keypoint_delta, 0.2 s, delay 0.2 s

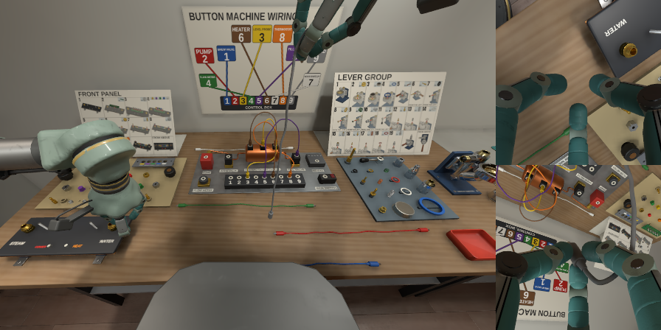R 91 46 324, -28 86 43, -96 -23 -15, 11, tips 0 -14 147, 11 6 148, -11 6 147. L -306 398 225, -29 96 0, -96 -29 0, 25, tips 0 20 147, 17 -10 147, -18 -10 147. Base. Head 0 42. Camera 547, 0 68 74, 100 0 0

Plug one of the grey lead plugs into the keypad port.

R500500500490497498510502501t500502499i497499497m503498498 L500500500504501500496499500t500500500i500500500m500500500 B500500500
